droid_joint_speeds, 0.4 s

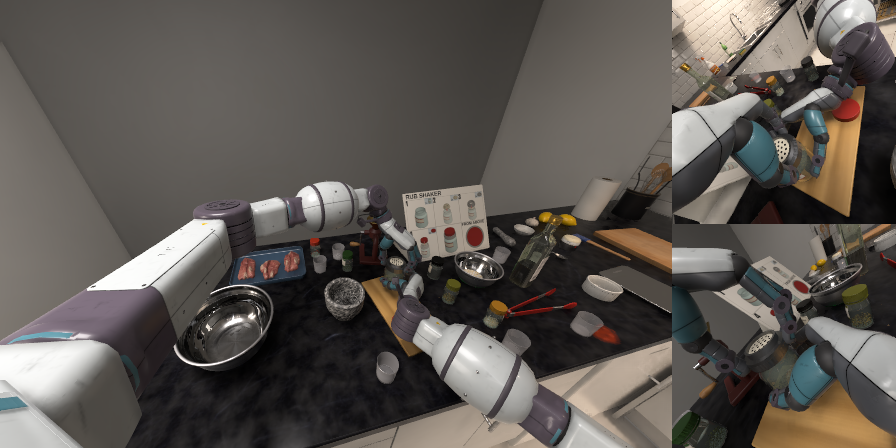R joints 57 27 -73 97 -15 -60 152, 787 59 954, 62 65 -45, 72 -69 0, 65, tips 23 17 153, 30 101 154, 6 103 154. L joints 90 30 -86 69 115 -66 -64, 781 57 1025, 1 0 -100, 7 100 0, 62, tips 23 -16 153, 30 -97 155, 6 -99 154. Torso joints 551. Base. Camera 135 33 1555, 80 31 -51, 37 -93 0

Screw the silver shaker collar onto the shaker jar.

[0.00, 0.00, 0.00, 0.01, 0.00, 0.00, 0.00, 0.58, 0.000, 0.000, 0.000, 0.000, 0.000, 0.000, 0.000, 0.000, 0.000, 0.06, -0.63, 0.00, -1.02, 0.05, -1.33, -1.93, 0.60, 0.003, 0.004, 0.003, 0.003, 0.002, -0.002, -0.002, -0.005, 0.003, -0.001, 0.000, 0.000, 0.000]
